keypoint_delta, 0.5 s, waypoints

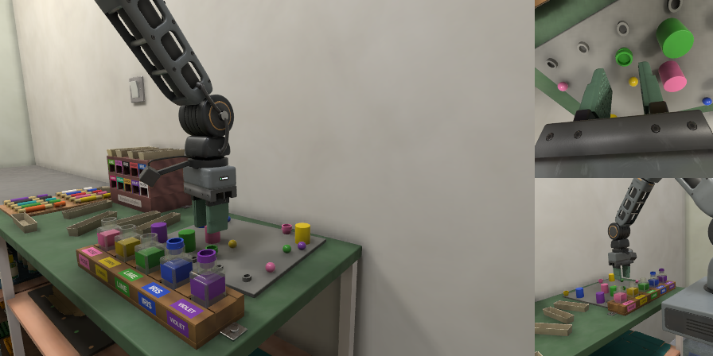R -104 174 530, 0 100 0, -66 0 75, 34. Base. Camera 250, 0 18 98, 100 1 0

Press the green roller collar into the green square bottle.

R499534499 B500500500
